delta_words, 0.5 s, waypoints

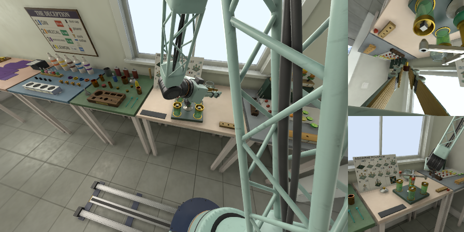R 252 428 567, 80 42 43, -48 0 88, 20. Base. Camera 660, 0 75 66, 100 0 0

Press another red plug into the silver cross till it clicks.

R left 88 up 1 near 12 tipaway 9 cw 8 tipright 21 close 20 B500500500
